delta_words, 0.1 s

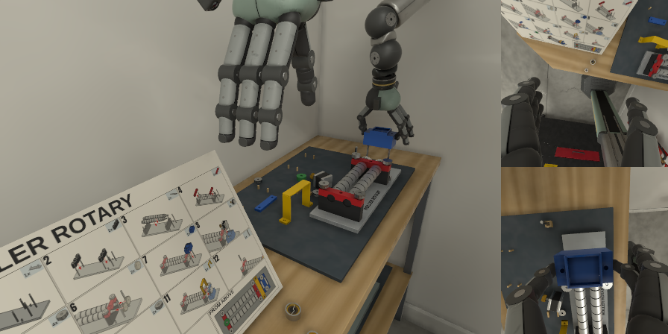R 378 316 867, 13 98 16, 78 0 -62, 78, tips 0 -49 145, 23 78 145, 0 46 147, -23 77 145. L 30 84 325, 0 100 1, 53 -1 85, 126, tips 0 76 145, 23 -74 147, 0 -74 147, -23 -74 147. Base. Camera 473, -3 43 90, 100 6 0

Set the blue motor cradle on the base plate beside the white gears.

R down 7 close 15t500519498i500500500m500471495r500500500 L right 0t500500500i500500501m500500500r500500500 B500500500
